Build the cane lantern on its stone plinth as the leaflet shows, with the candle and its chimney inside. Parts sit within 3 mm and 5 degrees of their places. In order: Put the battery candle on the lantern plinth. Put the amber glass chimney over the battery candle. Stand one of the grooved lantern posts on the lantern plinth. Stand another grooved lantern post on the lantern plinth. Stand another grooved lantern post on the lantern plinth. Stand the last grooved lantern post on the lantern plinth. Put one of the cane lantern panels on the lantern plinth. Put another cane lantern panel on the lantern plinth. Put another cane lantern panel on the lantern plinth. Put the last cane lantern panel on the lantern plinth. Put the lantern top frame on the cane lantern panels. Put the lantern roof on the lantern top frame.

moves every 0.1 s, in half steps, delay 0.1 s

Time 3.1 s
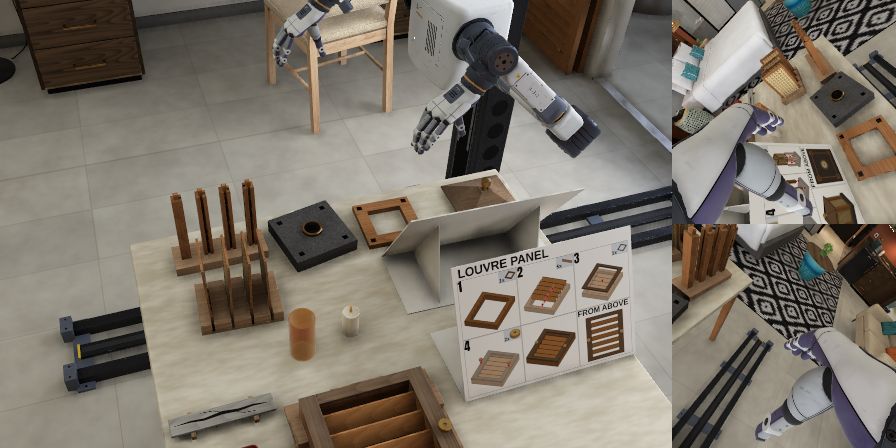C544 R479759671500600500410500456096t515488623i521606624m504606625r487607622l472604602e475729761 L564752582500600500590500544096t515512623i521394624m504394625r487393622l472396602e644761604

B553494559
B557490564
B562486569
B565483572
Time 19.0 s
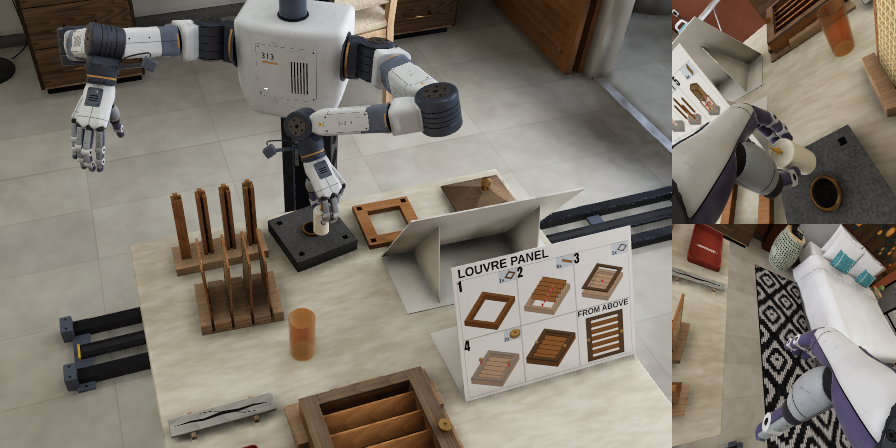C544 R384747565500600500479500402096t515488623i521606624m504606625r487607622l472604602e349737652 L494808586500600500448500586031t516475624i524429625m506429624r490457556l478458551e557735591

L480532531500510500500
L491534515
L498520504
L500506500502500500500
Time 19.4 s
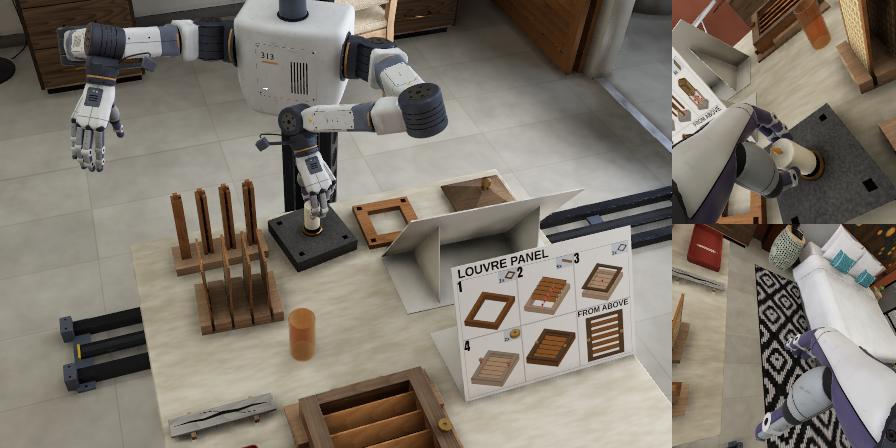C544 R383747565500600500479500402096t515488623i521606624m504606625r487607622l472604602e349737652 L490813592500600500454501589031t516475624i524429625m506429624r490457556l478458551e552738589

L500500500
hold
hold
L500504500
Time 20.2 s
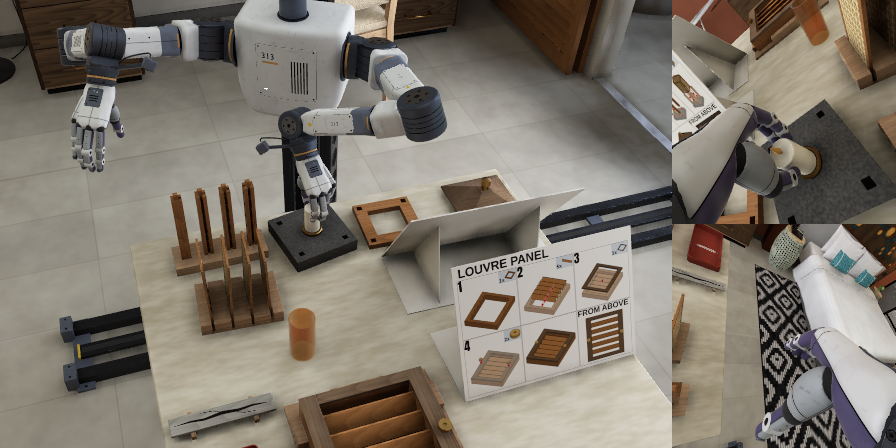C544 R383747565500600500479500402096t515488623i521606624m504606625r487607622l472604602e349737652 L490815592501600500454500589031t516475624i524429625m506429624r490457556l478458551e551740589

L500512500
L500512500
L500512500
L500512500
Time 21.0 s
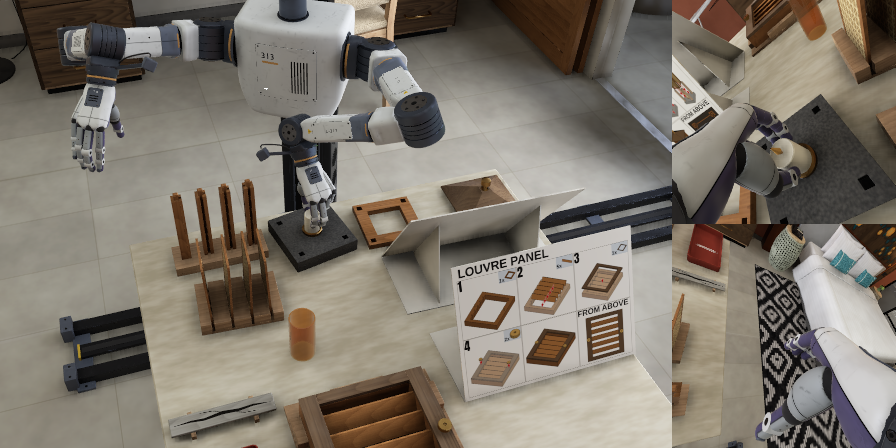C544 R383747565500600500479500402096t515488623i521606624m504606625r487607622l472604602e349737652 L490821592501600501454500589031t516475624i524429625m506429624r490457556l478458551e550743588

hold
L502502500
hold
hold
R488500469 Lt501487497i499508499m500505499
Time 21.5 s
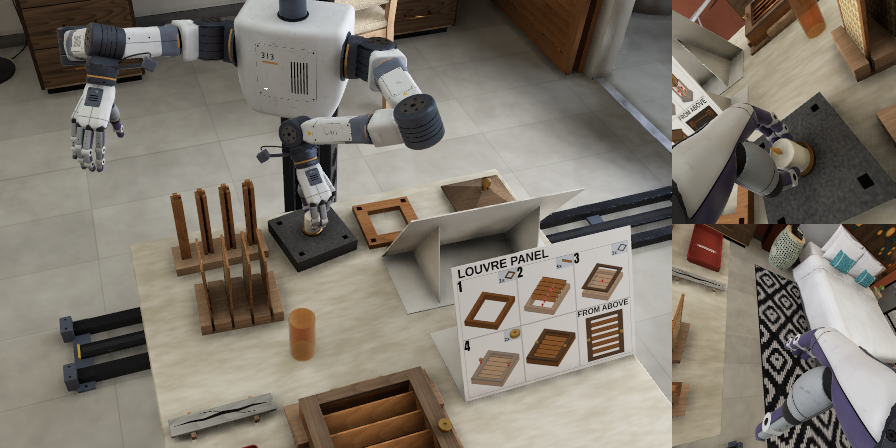C544 R383747565500600500479500402096t515488623i521606624m504606625r487607622l472604602e349737652 L490821592500600500454500589031t516475624i524429625m506429624r490457556l478458551e550744588

R475500437 L500500500t500495499i499503500m500502500
R470502421 L500500498t500501500i500499500m500499500
R474504429 L500494498t500503500i500497500m500498500
R484502457 L500468500t500504500i500495500m500495500e504474506
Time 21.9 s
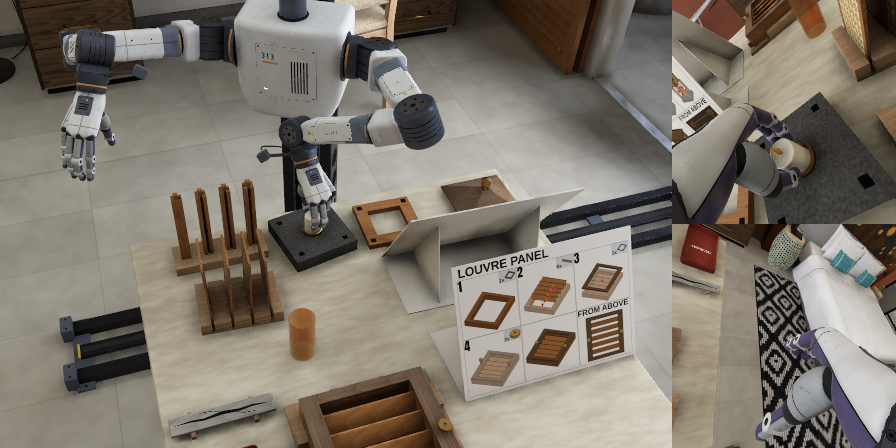C544 R379747554500600500479500402096t515488623i521606624m504606625r487607622l472604602e354736644 L491821592501600500454500589034t515477624i524428625m506428625r490457556l478458551e550743588

L500442498t500502500i500498500m500498500r500501501l500501501e509458512
L497428490t500506500i500496500m500496500r500501502
L499434478500502500500t500507500i500496500m500496500r500503503l500500503
L497448448m500496500r500502506l501501503
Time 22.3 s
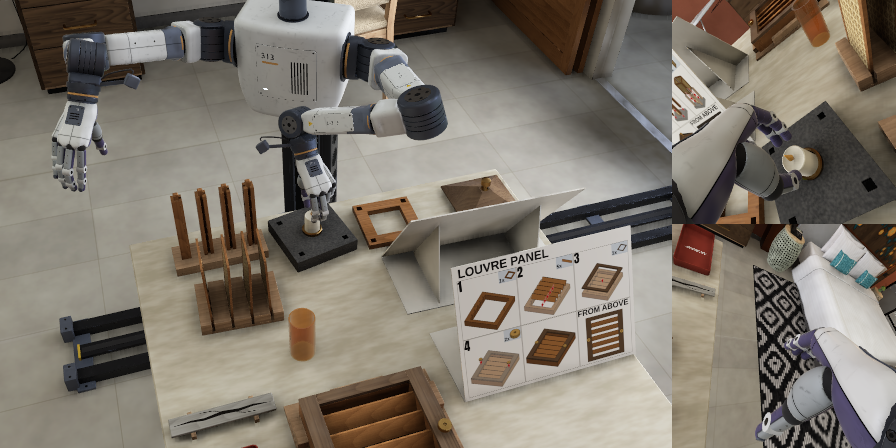C544 R377747550500600500479500402096t515488623i521606624m504606625r487607622l472604602e355736643 L490810591500600500454500589044t515482624i524423625m506424625r490458557l478459552e554735590

L498466422500504500500t500505500i500496500m500496500r500501504l501503504
L497478402500506500500r500500503l501502503e527490511
L497484396500506500500t500504500i500496500m500496500r500500502l501501503e516494507
R500500500 L496488392500506500500r500500502e512498503
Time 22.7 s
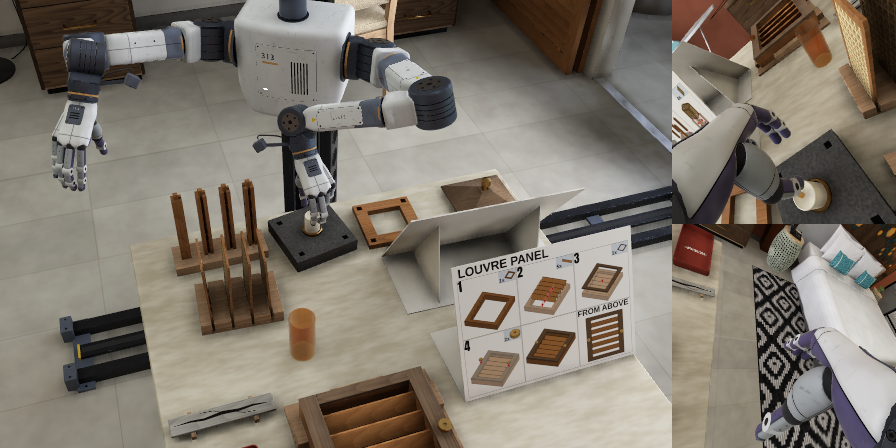C544 R378747550500600500479500402096t515488623i521606624m504606625r487607622l472604602e355736643 L490803572501600501457500590055t515488624i524418625m506418625r490460563l479461557e558733592

L498490390498506500500t500504500i500497500m500496500r500500502l500500502e504506500
L498492388498506500500i500498500r500500502e500506498
L496494388498506502500t500503500i500497500m500497500r500500502e490508495
L494492388498508502500l500499501e484508493
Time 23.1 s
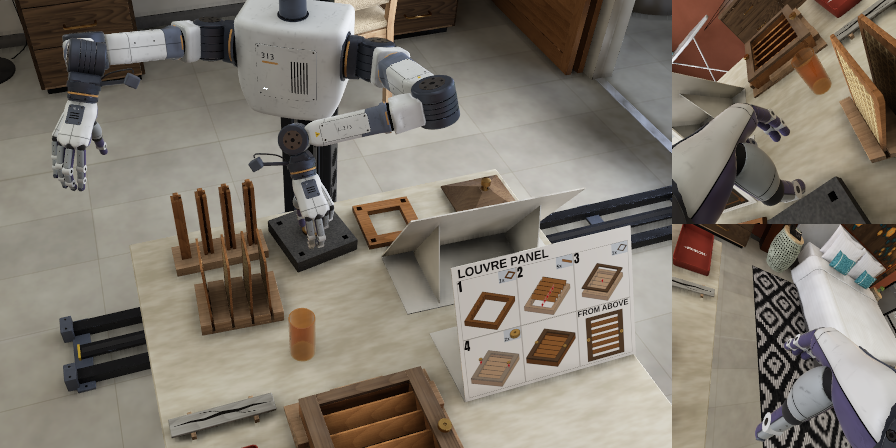C544 R378747550500600500479500402096t515488623i521606624m504606625r487607622l472604602e355736643 L489802553501600501460500592062t515492624i524415625m506415625r490460565l479461559e558734592

L496492388498508500500t500503500i500496500m500497500e477512489
L496492388498506500500e469512488
L496494390498506500500t500504500i500497500m500497500e463512486
L495498396498506500500e459514486
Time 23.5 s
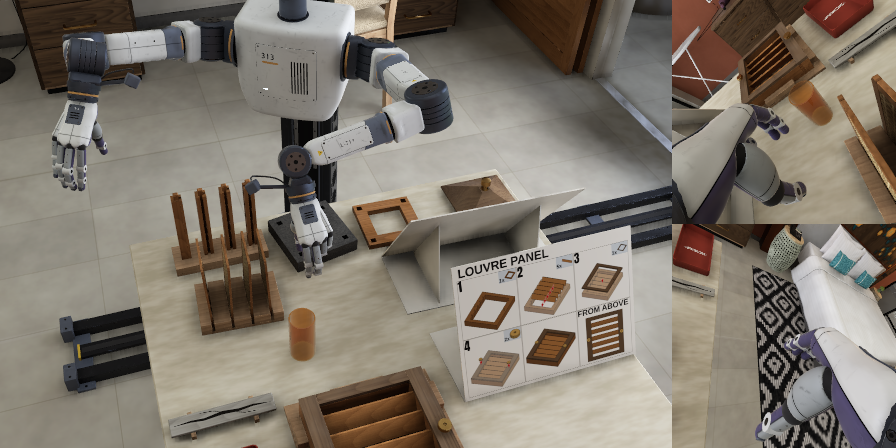C544 R378747550500600500479500402096t515488623i521606624m504606625r487607622l472604602e355736643 L488800528500600501465499594069t515495624i524411625m506411625r490460566l478461560e552736590

L495500400498506500500t500503500i500497500m500497500
L495506408498506500500
L496514416t500502500m500498500
L497526434498504500500
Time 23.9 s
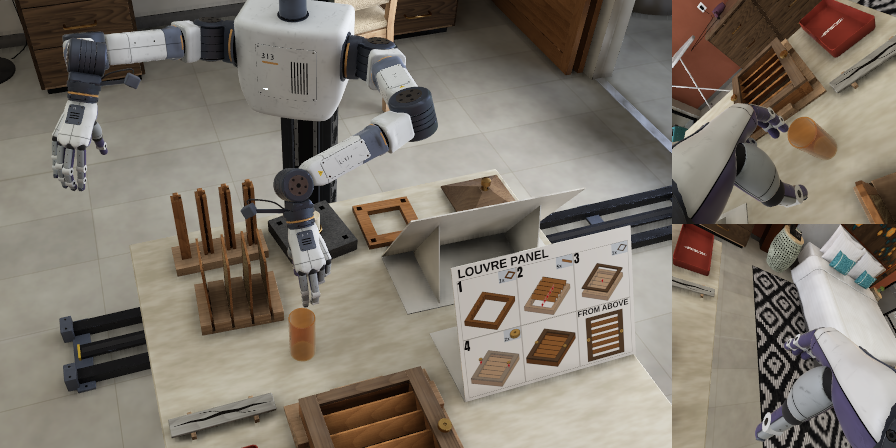C544 R378747550500600500479500402096t515488623i521606624m504606625r487607622l472604602e355736643 L488800510501600501469499595075t515498624i524408625m506409625r490460566l478461560e543741587

L496534454
L499528478
L498514492
hold
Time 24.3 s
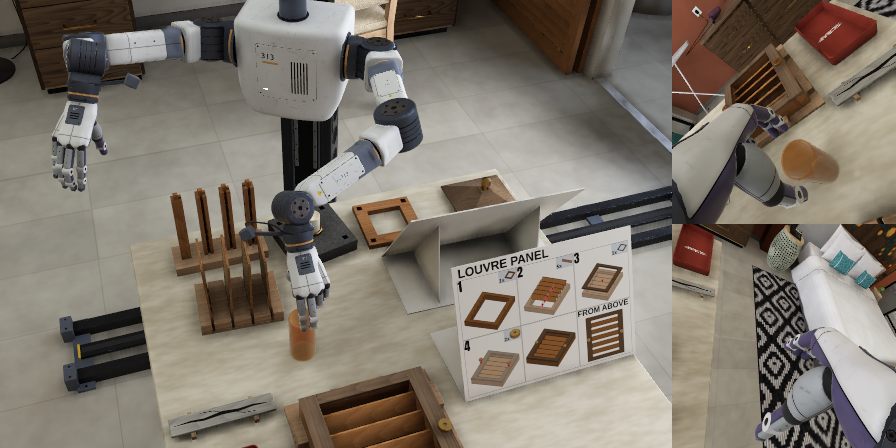C544 R378747550500600500479500402096t515488623i521606624m504606625r487607622l472604602e355736643 L487805503501600500470500595076t515499624i524408625m506408625r490460566l478461560e539745586

hold
hold
L500518500t500499500i500501500m500501500
L500534500t500498500
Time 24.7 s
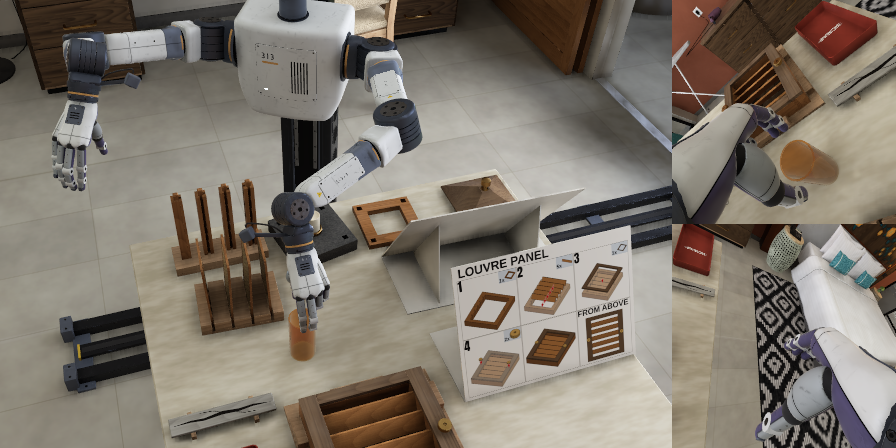C544 R378747550500600500479500402096t515488623i521606624m504606625r487607622l472604602e355736643 L487805503501600500470500595076t515499624i524408625m506408625r490460566l478461560e539745586

L500542500t500493500i500503500m500503500e496516498
L500538500i500505500m500505500e496514498
L500534500t500487500i500512500m500512500e496514498
L500532500t500487500i500512500m500512500e498514500
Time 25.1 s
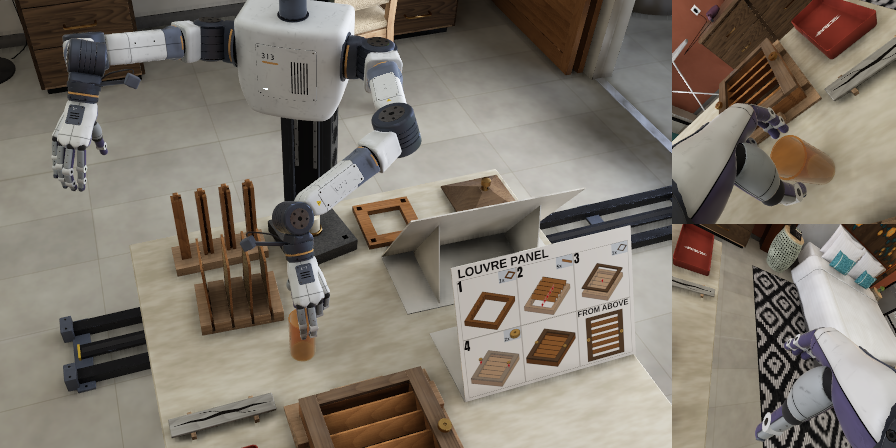C544 R378747550500600500479500402096t515488623i521606624m504606625r487607622l472604602e355736643 L487813503501600500470500595065t515492624i524412625m506412625r490460566l478461560e538749585

L500522500t500495500i500507500m500508500
Lt500496500i499499500m500499500r500500499
Lt501489499i499501500m500501500r500500497l500500497
Lt501483498i499505500m500504499l501500497
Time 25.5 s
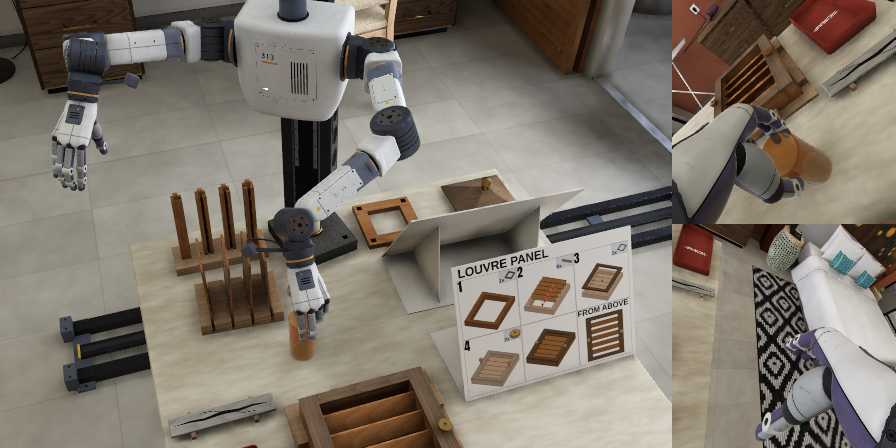C544 R378747550500600500479500402096t515488623i521606624m504606625r487607622l472604602e355736643 L487816503501600500470500595054t515487624i524419625m506419625r490460565l478461559e537750585

Lm500506499r500500497
L500488506t501483498i499510499m500510499r500500497l501499498
L501464516l501500498
L502444536m500510498r500500497l500500498
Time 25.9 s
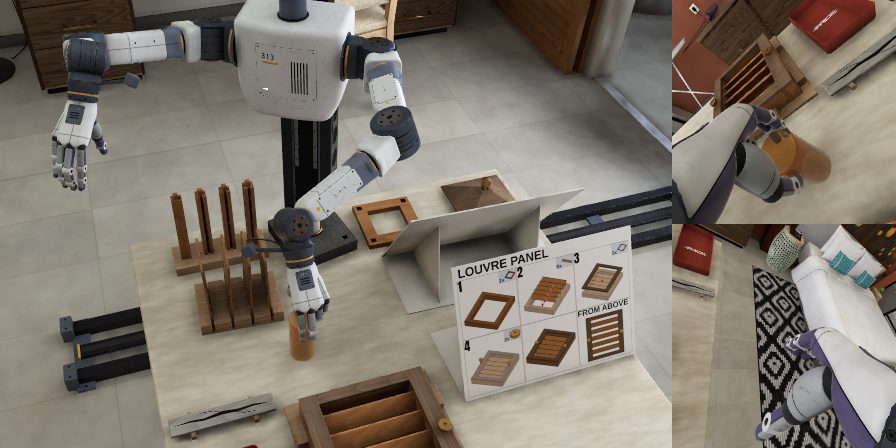C544 R378747550500600500479500402096t515488623i521606624m504606625r487607622l472604602e355736643 L487815504501600500470500595052t515485624i524419626m506419625r490460562l479460556e539748585

L503442562r500500497l500500498
L502448584e557452517
L503456594t500482497r500499497l500499498e555454519
L503460602e553458521
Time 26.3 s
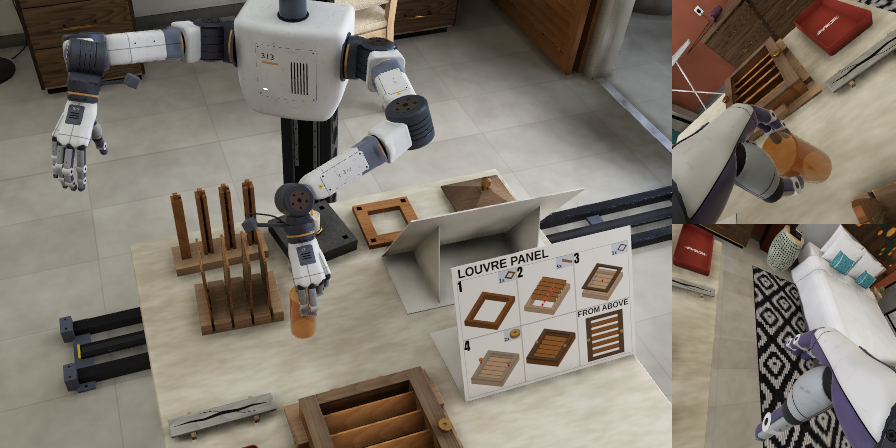C544 R378747550500600500479500402096t515488623i521606624m504606625r487607622l472604602e355736643 L488803519500600499470501595051t515486624i524420625m506419625r490460558l479460553e549739588

L504462606e549466521
L504462606r499499499l500499499e543466522
L504462608e539468522
L504464608e533472520
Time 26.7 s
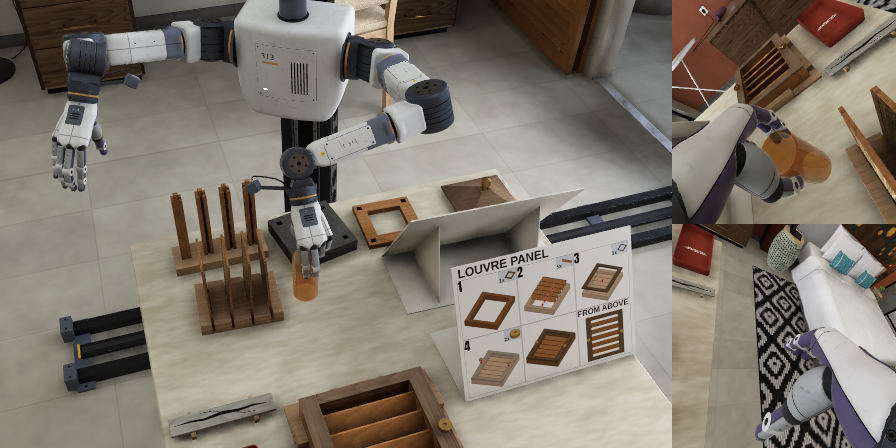C544 R378747550500600500479500402096t515488623i521606624m504606625r487607622l472604602e355736643 L489797538500600499470501595051t515486624i524420625m506419625r490459557l478459552e559733592

L504464610t501482497r500498499l500500499e529472521
L504464610e525472519
L504464610e519470519
L502466608e513472515
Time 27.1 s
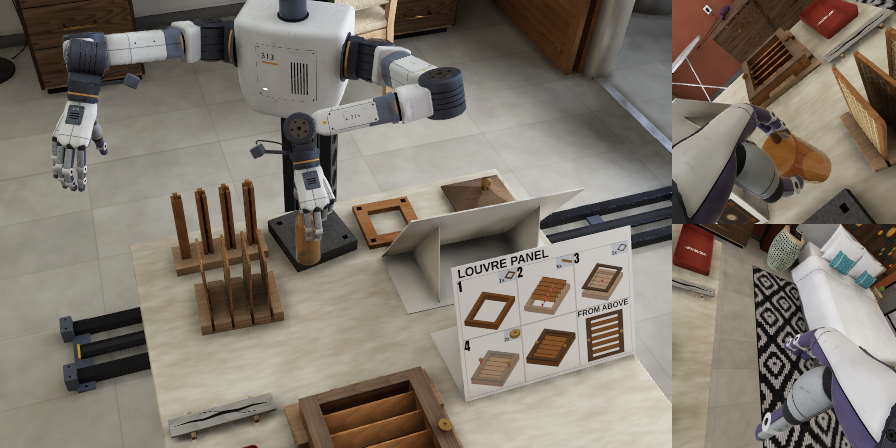C544 R378747550500600500479500402096t515488623i521606624m504606625r487607622l472604602e355736643 L489790559500600499470501595051t515486624i524420625m506419625r490457556l478458551e564727596

L503470604e507474514
L503474602e503472512
L503480600502500500500e497472510
L500500586e490484501
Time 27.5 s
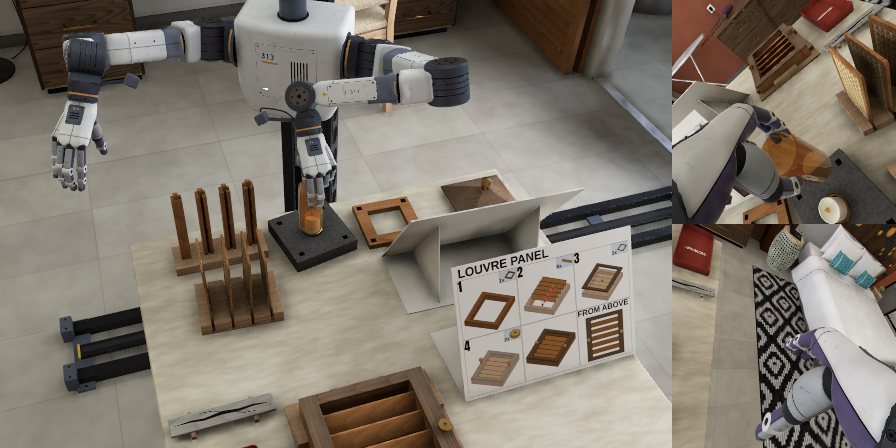C544 R378747550500600500479500402096t515488623i521606624m504606625r487607622l472604602e355736643 L490784580500600499470501595051t515486624i524420625m506419625r490457556l478458551e565722599

L499528562e484502491
L500556536e481518483
L501572514e483530479
L500574504e485536479
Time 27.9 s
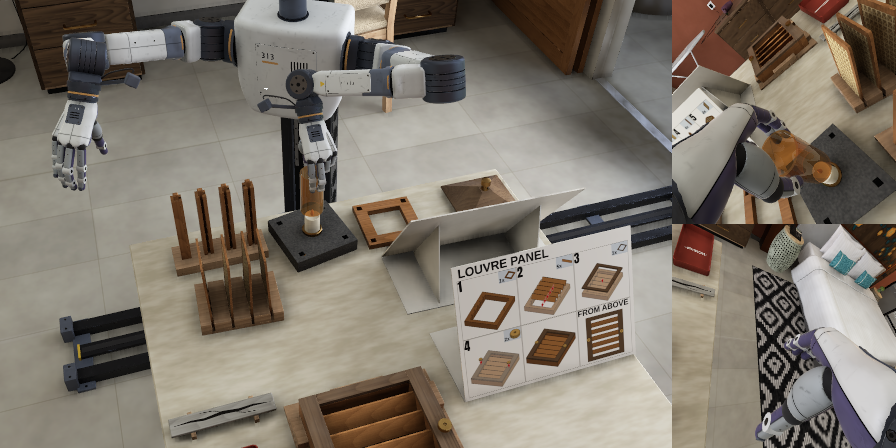C544 R378747550500600500479500402096t515488623i521606624m504606625r487607622l472604602e355736643 L491791591500600499470501595051t515486624i524420625m506419625r490457556l478458551e561724596

L500572500e485538479
L500554502
hold
L500506500
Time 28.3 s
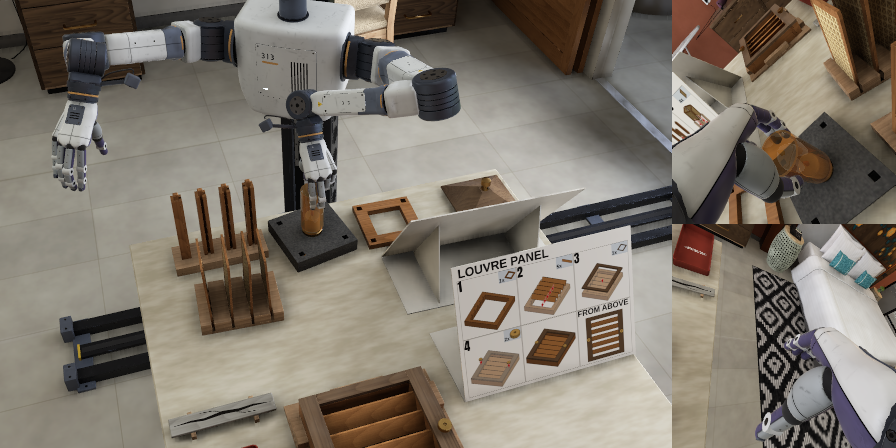C544 R378747550500600500479500402096t515488623i521606624m504606625r487607622l472604602e355736643 L491804591500600500470500595051t515486624i524420625m506419625r490457556l478458551e558730593

hold
hold
L500502500
L500506500
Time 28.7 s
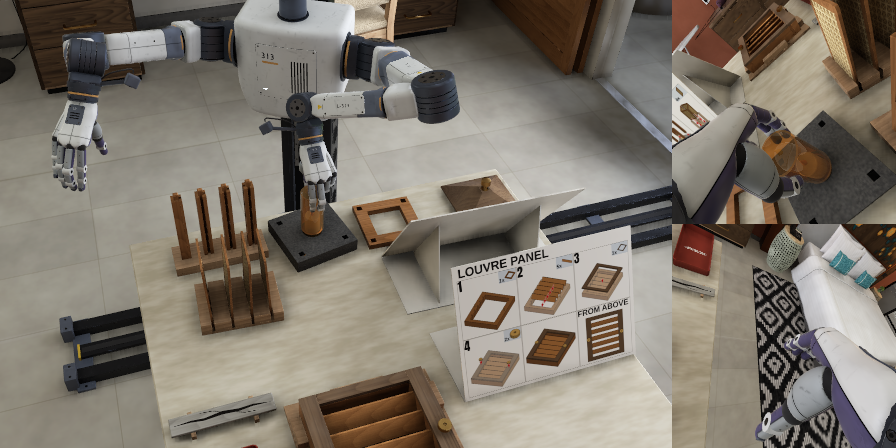C544 R378747550500600500479500402096t515488623i521606624m504606625r487607622l472604602e355736643 L491804591500600500470500595051t515486624i524420625m506419625r490457556l478458551e559731593

L500510502
L500512502
L500512502
L500512500
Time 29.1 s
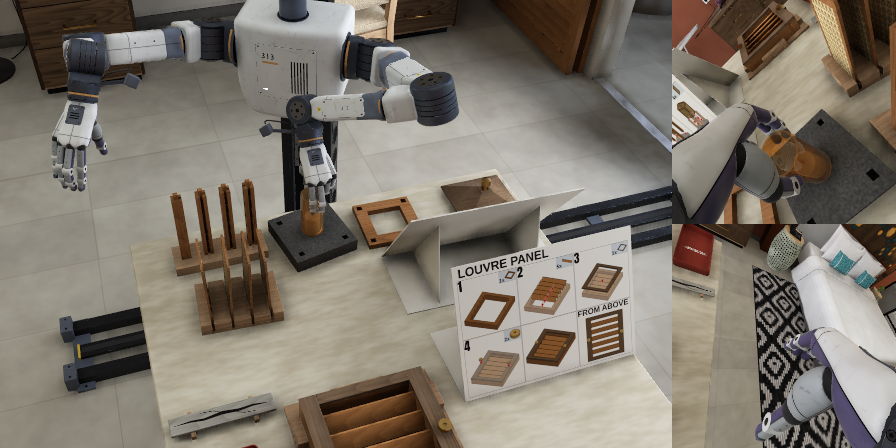C544 R378747550500600500479500402096t515488623i521606624m504606625r487607622l472604602e355736643 L491806592500600500470500595051t515486624i524420625m506419625r490457556l478458551e558732592

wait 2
Lt501483497i500508499m499508498
Lt501492499i500504499m500504499
Lt500501500i500499500m501500500
Lt500502500i499497500m501498500
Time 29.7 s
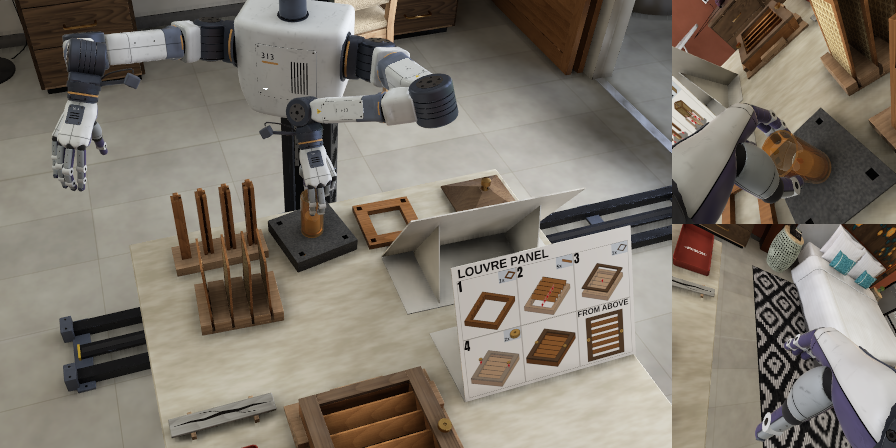C544 R378747550500600500479500402096t515488623i521606624m504606625r487607622l472604602e355736643 L491807591500600500470500595054t515487624i524419625m507419625r490457556l478458551e558733592

Lt500504500i499496500m500496500
Lt500508500i500492500m500492500r500502502l500501502
Li500495500m500494500r500501504l500501503
Lt500504500m500497500r500502507l501503504
Ll501501505
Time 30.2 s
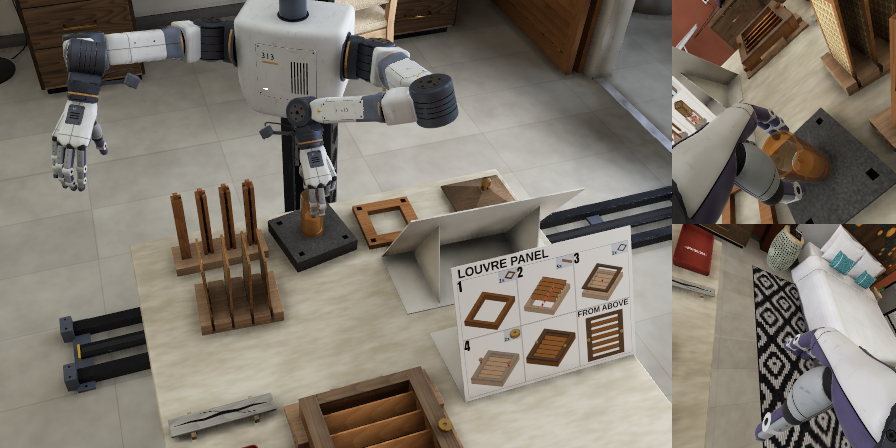C544 R378747550500600500479500402096t515488623i521606624m504606625r487607622l472604602e355736643 L491807591500600500470500595068t515495624i524412625m507411625r490458559l478460553e558733592

L500498500r500500504
L500496500r500500502l501500503
L500478500r500500502l500500502
L500448500t500498500i500501500m500501500r500501502l500500502
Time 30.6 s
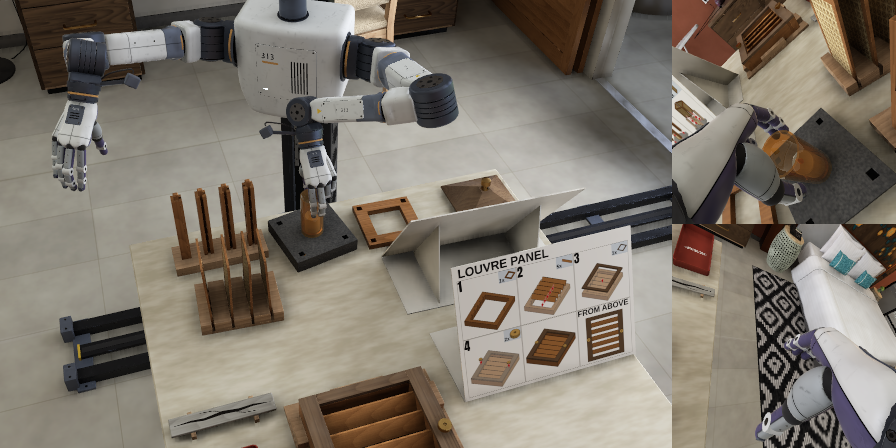C544 R378747550500600500479500402096t515488623i521606624m504606625r487607622l472604602e355736643 L491806591500600500470500595068t515495624i523412625m507411625r490459564l479461558e558732593

L490426499t500496500i500502500m500502500e507456518
L474420493t501491500i500505500m500504500r500500499l501500499e489450515
L451428489t500497500i500502500m500501500r500500501l501500500e466458504
L435436483t500492500i500505500m500505500r500500499l500500499e448462499
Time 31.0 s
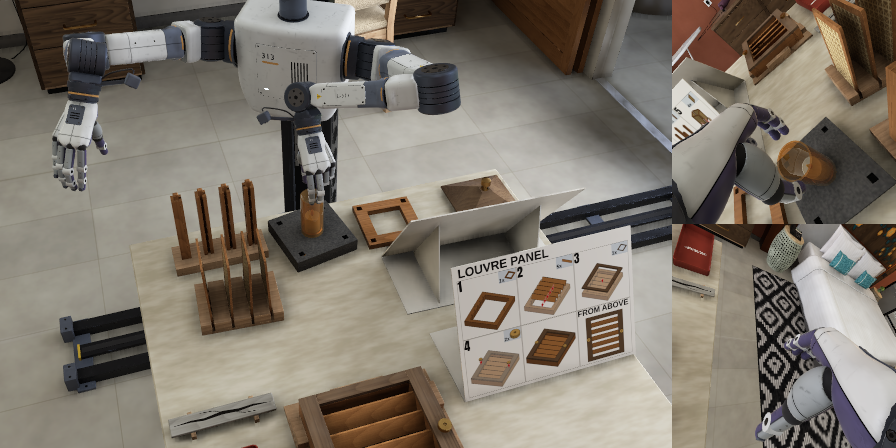C544 R378747550500600500479500402096t515488623i521606624m504606625r487607622l472604602e355736643 L488792591500600500470500595060t515489624i523415625m507414625r490459565l479461559e557723595

L427446482t500499500i500501500m500501500r500500501l500500501
L427452482t500494500i500504500m500504500r500500499l501500500
L429458484t500499500i500504500m500505500r500500501l500500501
L431462484t500496500i500503500m500503500
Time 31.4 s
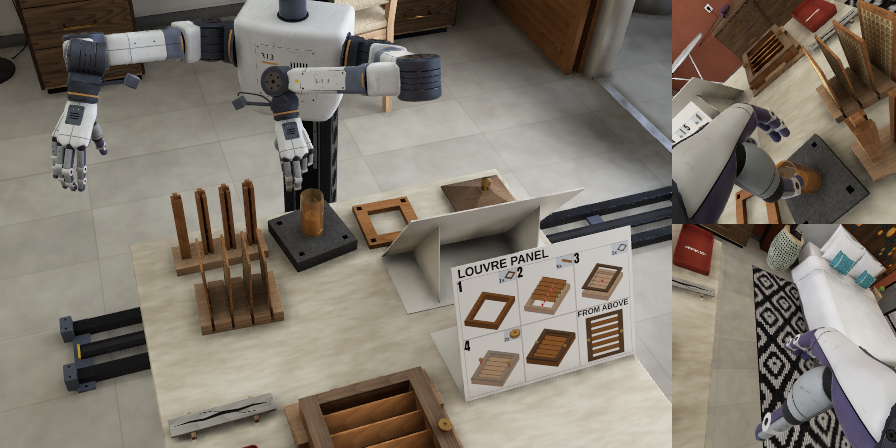C544 R378747550500600500479500402096t515488623i521606624m504606625r487607622l472604602e355736643 L472781587501600500470500595050t515484624i523420625m507418625r490460565l479461559e544718594

L431464484t500491499i500505500m500505499r500500498l500500498
L429468482t500499500i500501500m500501500r500500501l501500500
L433484483t500495500i500504500m500504500r500500499l501500500e440490501
L443508487t500502500m500504500r500500502l500500502
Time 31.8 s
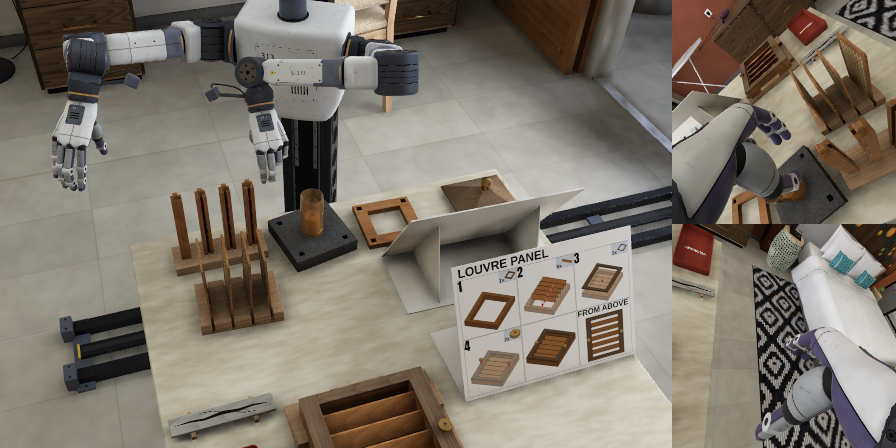C544 R378747550500600500479500402096t515488623i521606624m504606625r487607622l472604602e355736643 L459775584501600500470500595043t515480624i523423625m507422625r490460565l479461559e531716594

L464518492t500495500i500503500m500502500r499500500l499500500
Lt500501500i501500500r500500501l500500501
Lt500502500i501500500m500501500
L502500500
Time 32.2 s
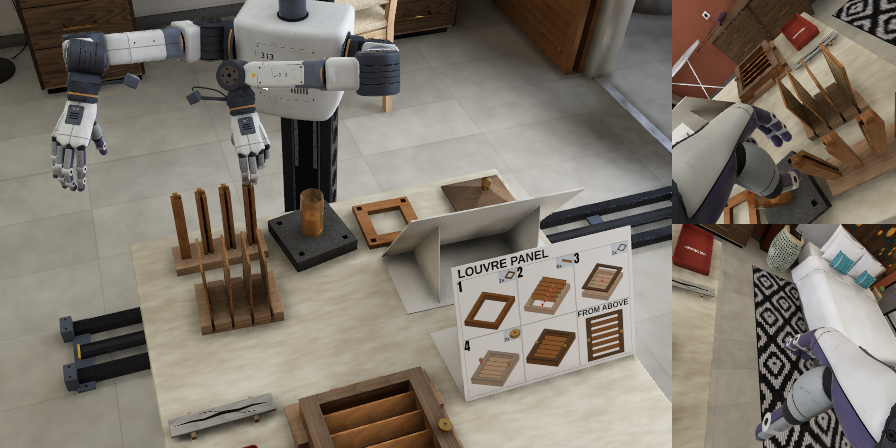C544 R377747550500600500479500402096t515488623i521606624m504606625r487607622l472604602e355736643 L453777583501600500470500595039t515478624i524425625m507424625r490460566l478461560e526716594

Li500501500
L500506498t500499500
L500522500t500494500i499503500m500502500r500500499l500500499
L500540500t499500500i499500500m500500501r500501500
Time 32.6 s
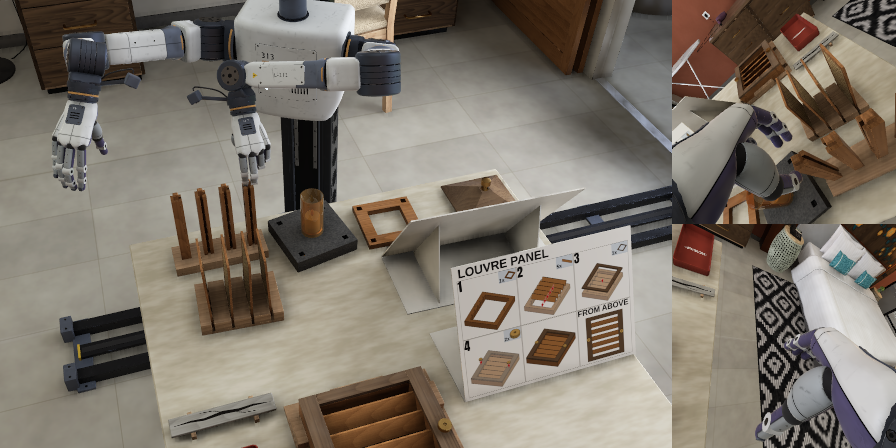C544 R378747550500600500479500402096t515488623i521606624m504606625r487607622l472604602e355736643 L453779582500600500470500595038t515479624i524426625m506426625r490460566l479461560e526717594

L500550500t500492499i499505500m500504500r500500499
L500550500t500495500i500506500m500505500r500500501
L500542502t500489500i501512500m500512500l500500501
L500532502t500496500i501506500m500506500
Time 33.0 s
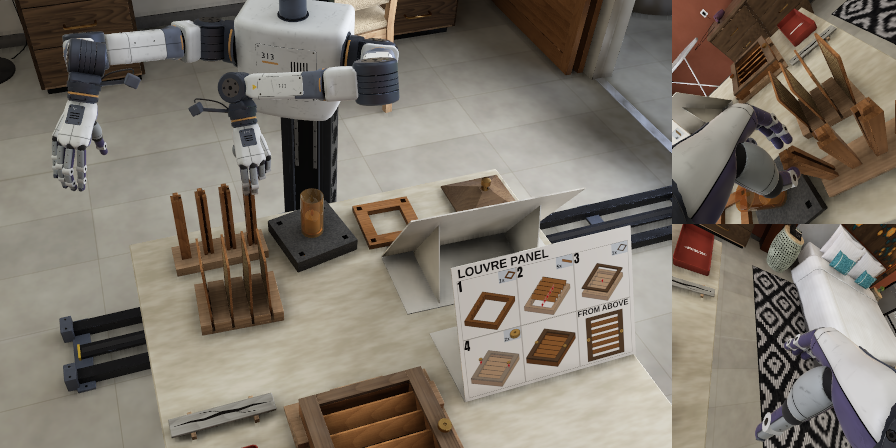C544 R378747550500600500479500402096t515488623i521606624m504606625r487607622l472604602e355736643 L453787582500600500470500595027t515473624i523432625m506431625r490460566l479461559e525722591

L500518500t501493499i499504499m500504499r500500498l500500499
Lt502483494i498507497m499505496r500500497l501500497
Lt503476491i498511496m499509495r500500497
Lr500500497l501499497
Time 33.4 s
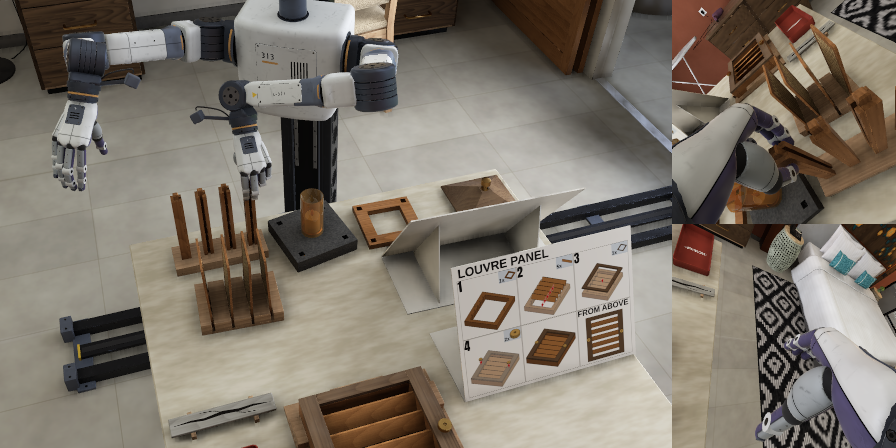C544 R378747550500600500479500402096t515488623i521606624m504606625r487607622l472604602e355736643 L453790583500600500470500595019t515469624i523435625m506435624r490460564l479461558e525723591

Lt502478492i499513496m500511496r500500497
L500482500500502500500r500500497l500500498e504486506
L502454500r500500497l500500498e511472511
L516440495500510500500l500500498e537468512
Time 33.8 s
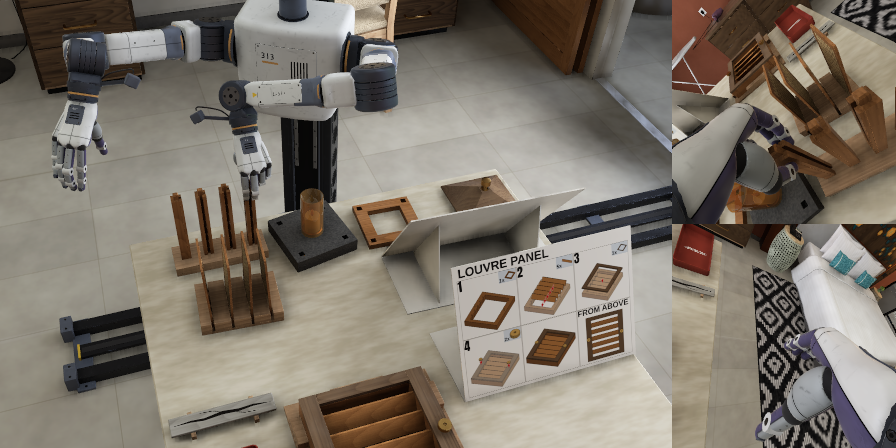C544 R378747550500600500479500402096t515488623i521606624m504606625r487607622l472604602e355736643 L453788582500600500470500596019t515469624i524435625m507435624r490460561l479460555e526721592

L540448490500524500500r500499497l500499498e571478510
L557466485500536500500
L565478481500540500500
L565488481500540500500r499499498l500499498
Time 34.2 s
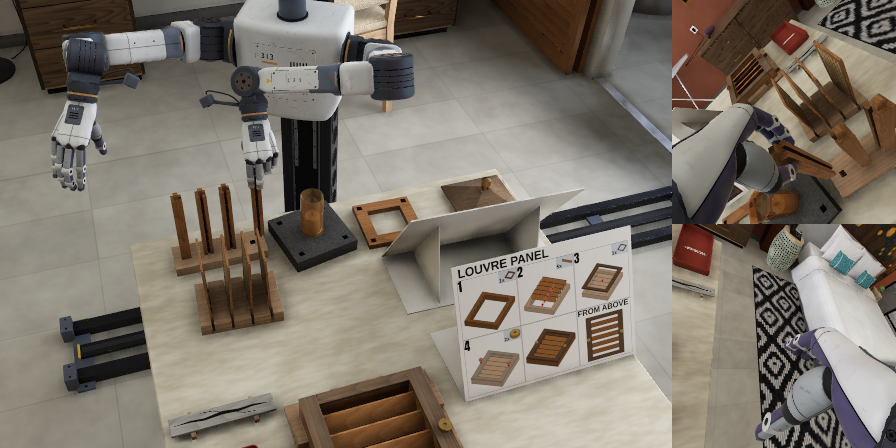C544 R378747550500600500479500402096t515488623i521606624m504606625r487607622l472604602e355736643 L461779580500600500487500599019t515469624i524435625m507435624r490459558l479459553e542719594

L563492483500540500500
L563494485500538500500
L563494483500538500500r500498499e604528529
L563496485500540500500e602528537
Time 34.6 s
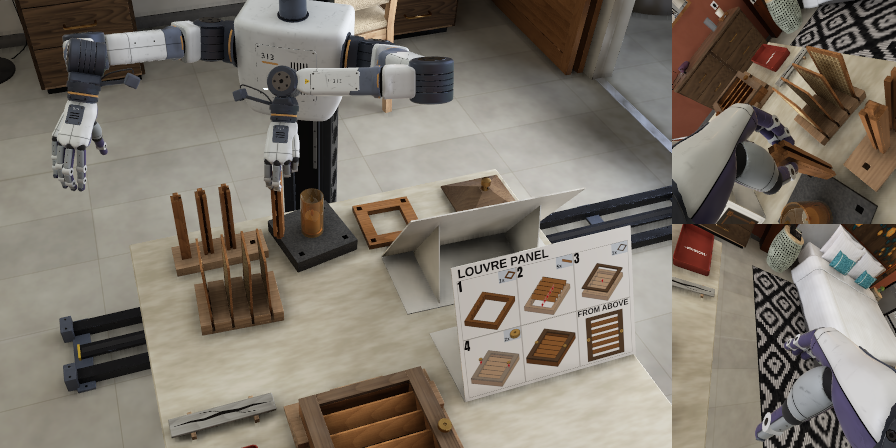C544 R377747550500600500479500402096t515488623i521606624m504606625r487607622l472604602e355736643 L475777576500600500518500598019t515469624i524435625m507435624r490458556l478458551e563724598

L561496487500540502500e600530543
L560496491500540502500
L562496493500540500500
L560496499500540500500
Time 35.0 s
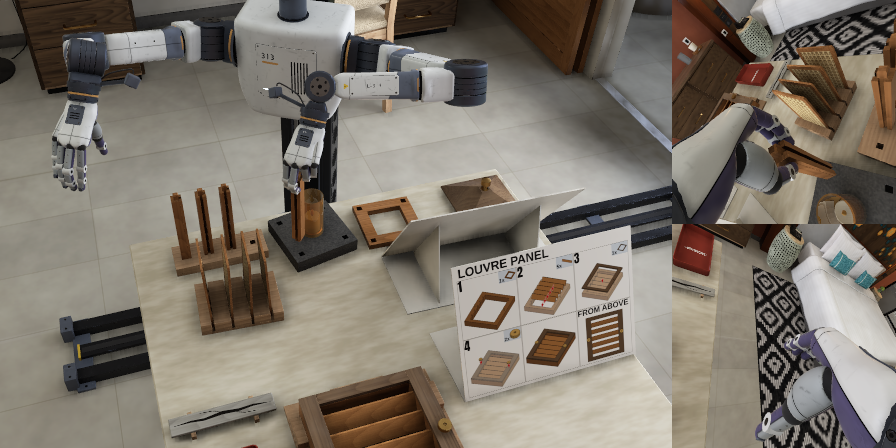C544 R378747550500600500479500402096t515488623i521606624m504606625r487607622l472604602e355736643 L486777574499600500541501591019t515469624i524435625m507435624r490457556l478458551e582730606

L560496503500540500500
L559496509500540500500
L555496517500540500500
L551496525500538500500
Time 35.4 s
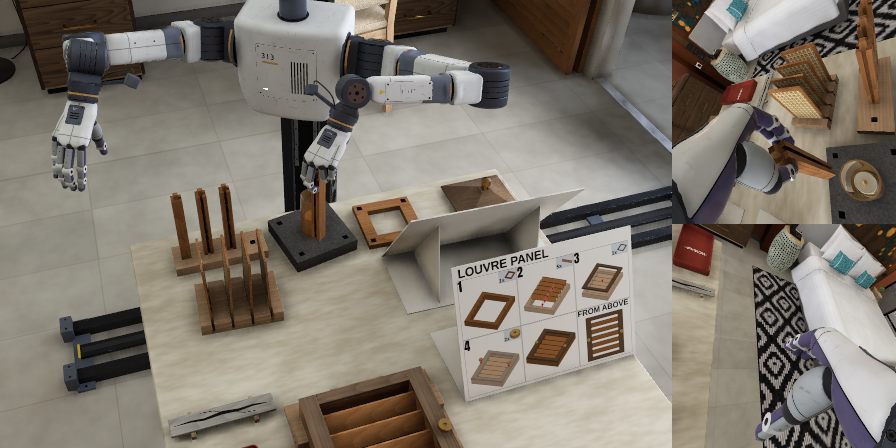C544 R378747550500600500479500402096t515488623i521606624m504606625r487607622l472604602e355736643 L499776576499600500567501575019t515469624i524435625m507435624r490457556l478458551e595738617

L548496532500536500500
L546504536500536500500
L544516540500538500500
L538530532500530500500
